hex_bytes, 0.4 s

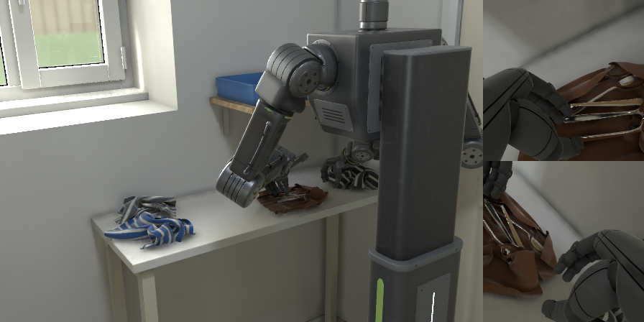R 273 558 1603, -10 97 23, -52 -24 82, 30, tips 13 18 105, 20 60 105, 5 60 105, -8 34 55, -18 33 50. L 119 581 1591, 30 92 23, 47 7 -88, 24, tips 12 -21 104, 18 -57 105, 3 -57 105, -11 -58 102, -23 -59 92. Base. Camera 1420, -1 29 96, 100 3 0

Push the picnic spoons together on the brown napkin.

85B82E8EC84C812802A248008008008008008008008008008008008008008008008907BE8AB8006C474AC2B80C7BD80080281F7FC80080E80080080E8007FF80F800800800800
